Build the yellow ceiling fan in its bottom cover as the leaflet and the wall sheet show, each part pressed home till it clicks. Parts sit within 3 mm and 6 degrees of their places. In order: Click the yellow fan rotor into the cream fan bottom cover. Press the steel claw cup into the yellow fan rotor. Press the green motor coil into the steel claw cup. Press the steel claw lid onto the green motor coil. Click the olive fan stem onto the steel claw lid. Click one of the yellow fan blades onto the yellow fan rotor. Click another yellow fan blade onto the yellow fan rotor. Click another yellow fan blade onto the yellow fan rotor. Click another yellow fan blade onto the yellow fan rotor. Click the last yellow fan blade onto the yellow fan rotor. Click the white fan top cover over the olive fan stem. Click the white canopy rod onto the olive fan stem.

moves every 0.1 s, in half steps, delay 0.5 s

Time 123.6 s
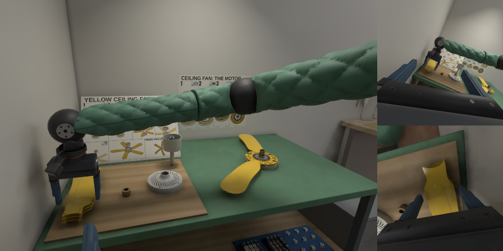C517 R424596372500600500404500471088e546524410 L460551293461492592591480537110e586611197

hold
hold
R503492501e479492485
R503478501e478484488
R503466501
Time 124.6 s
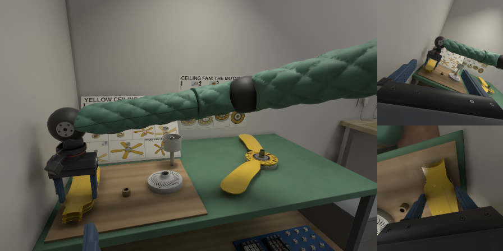C517 R424595372500600500404500471072e546523411 L460551293461492592591480537110e586611197

hold
R511490503
R521480508
R538460516
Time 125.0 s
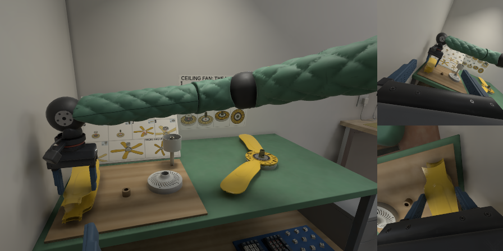C517 R424588372500600500404500471072e546520412 L460551293461492592591480537110e586611197

R554446523
R568432531500502500500e535468537
R580426535499504498500e545462543
R587426538499508498500e552468543
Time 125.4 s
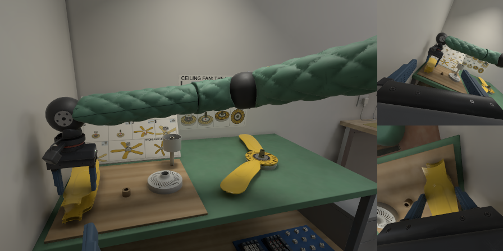C517 R425588372500600500404500471072e546520412 L460551293461492592591480537110e586611197

R592434539499510498500e558472541
R595442540499514498500e562476539
R597446543500518500500e568478538
R603454545500522500500e574482536
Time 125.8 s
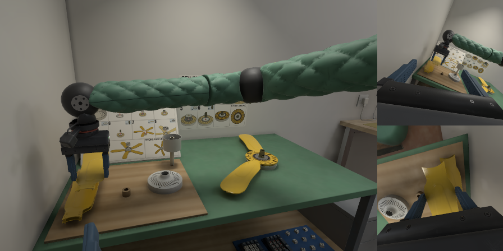C517 R434578377499600500404499472072e556516421 L460551293461492592591480537110e586611197

R607460547499526498500e577486533
R606470545499530498500e579490529
R609476548499534498500e584492526
R609486548499536498500e590490524
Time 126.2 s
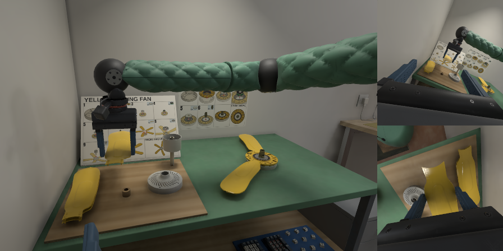C517 R450565384500600500403500477072e572509432 L460551293461492592591480537110e586611197

R608494546499538498500
R610498549501540497500
R607500547500540500500
R606500545500540500500
